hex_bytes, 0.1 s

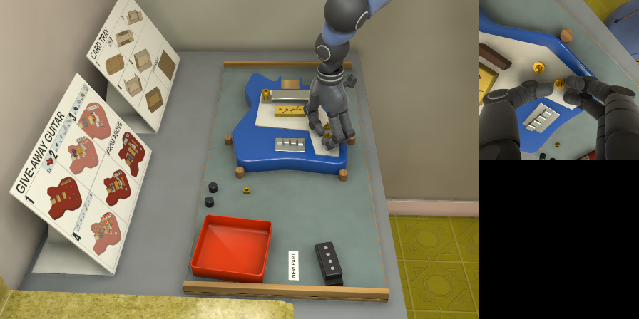R 181 850 1015, 1 100 -1, 52 -1 -86, 17, tips 0 -21 159, 15 19 160, -15 18 159. Base. Camera 911, -3 67 74, 100 5 0

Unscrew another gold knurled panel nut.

7F97F87FF7F47EC8D1F51800800800800800800800800800800800800
